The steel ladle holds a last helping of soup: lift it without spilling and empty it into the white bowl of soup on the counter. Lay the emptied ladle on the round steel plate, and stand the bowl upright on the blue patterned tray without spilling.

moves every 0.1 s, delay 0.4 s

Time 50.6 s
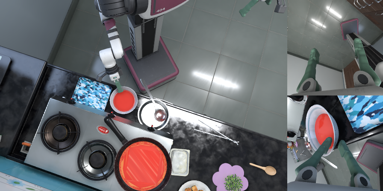C581 R466790302523575438474566570014e451730394 L607693367500600500411500455100e619625424

hold
hold
hold
hold
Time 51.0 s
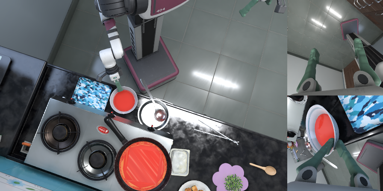C581 R466790301523575438474566570005e451730394 L607693367500600500411500455100e619625424

R500498501
R500496502
R499493503499501500500
R497491505498503500500
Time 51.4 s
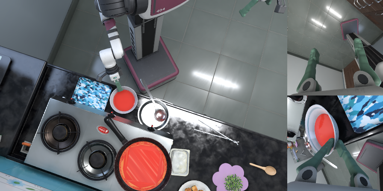C581 R466790302523575438474566571005e451730394 L607693367500600500411500455100e619625424

R494490509498505499500
R490488512499506499500
R486489515499509500500
R483491515499511500500
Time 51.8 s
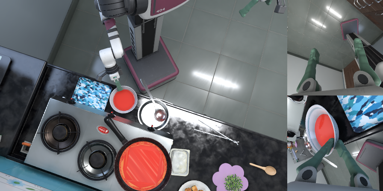C581 R465788303521576438475565572005e452729396 L607693367500600500411500455100e619625424

R480494513499512500500
R478495510498512500500
R477497507499512500500
R476498505499512500500
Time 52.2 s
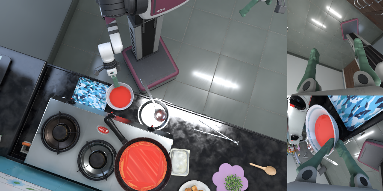C581 R460784308514576436484565574005e453725403 L607693367500600500411500455100e619624424

R476499504499512500500
R476500503499513500500
R475502503499513501500
R476503503499512501500
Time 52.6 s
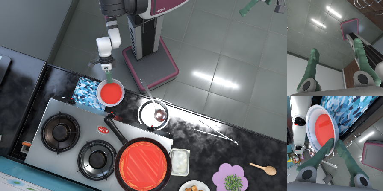C581 R452783312504576435496566575005e451722406 L607693367500600500411500455100e619625424

R479504503499511500500
R482505502499509500500
R486506501499507501500
R490506501499505501500
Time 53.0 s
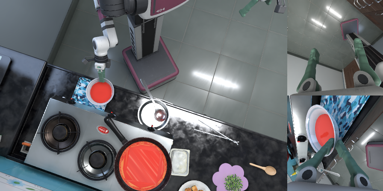C581 R441783313491576435511565575005e446720405 L607693367500600500411500455100e619625424

R495505501499503501500
R498504501
R500502501
R500500501
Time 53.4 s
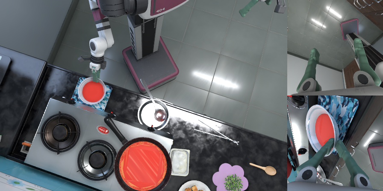C581 R432786314482576437522565572005e442719403 L607693367500600500411500455100e619625424

R500500501
hold
hold
R500501500500501500516
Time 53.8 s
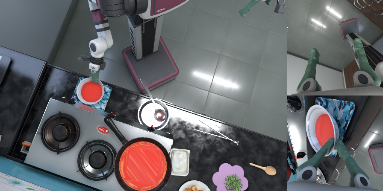C581 R431789314480575437523566572005e442720402 L607693367500600500411500455100e619625424

hold
hold
hold
hold
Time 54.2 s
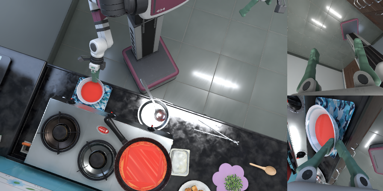C581 R431789314479575437523566571005e442720402 L607693367500600500411500455100e619624424

hold
R500498501
R500496501
R501492502
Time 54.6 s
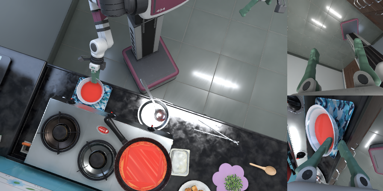C581 R431789314479575437524566571022e442720402 L607693367500600500411500455100e619625424

R501487503500500500503
R502483504500500500505
R503482504
R505482503501500500514
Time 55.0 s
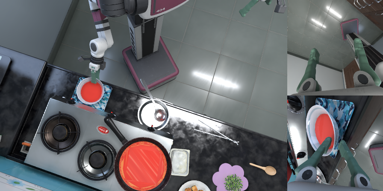C581 R431788314479575437524566571022e442719403 L607693367500600500411500455100e619624424

R508482502
R510483502502499499517
R512484501503499499500
R511487500503500499510
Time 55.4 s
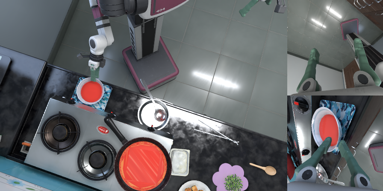C581 R432781316479575437524566571023e442716406 L607693367500600500411500455100e619624424

R508492499
R504496499
hold
R500500500
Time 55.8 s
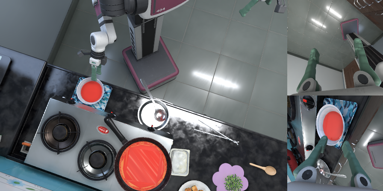C581 R436774317480577440524563574046e445716409 L607693367500600500411500455100e619624424

R500500500
hold
hold
hold
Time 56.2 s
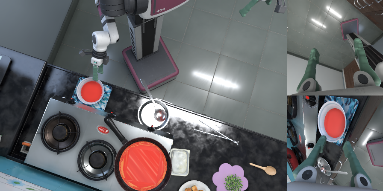C581 R438771317480578441524562574051e447717409 L607693367500600500411500455100e619624424

hold
hold
hold
hold
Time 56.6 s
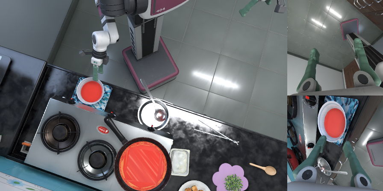C581 R438771317480578441524562574051e448717409 L607693367500600500411500455100e619625424

hold
hold
hold
hold
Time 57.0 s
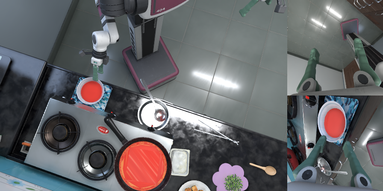C581 R438771317480578441524562574051e448717409 L607693367500600500411500455100e619625424

hold
hold
hold
hold
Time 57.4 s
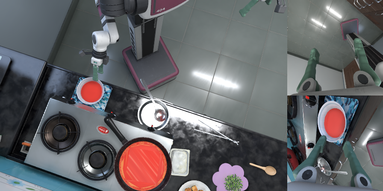C581 R438771317480578441524562574051e448717409 L607693367500600500411500455100e619625424

hold
hold
hold
hold
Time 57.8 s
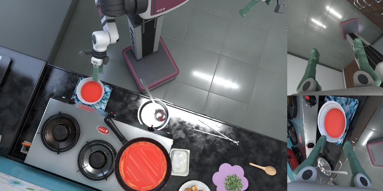C581 R438771317480578441524562574051e448717409 L607693367500600500411500455100e619625424

done
